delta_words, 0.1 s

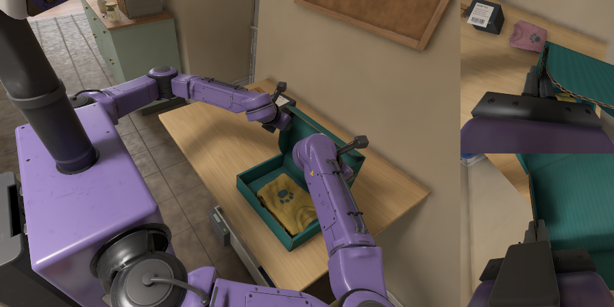R 326 558 473, 67 69 27, -37 -1 93, 7. L 189 558 696, 54 69 48, 67 -1 -74, 7. Base. Camera 795, 0 71 71, 100 0 0

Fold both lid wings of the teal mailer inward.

R left 9 down 3 near 5 tipaway 1 tipright 2 close 2 L left 8 down 2 near 6 tipaway 1 tipright 2 open 1 B500500500
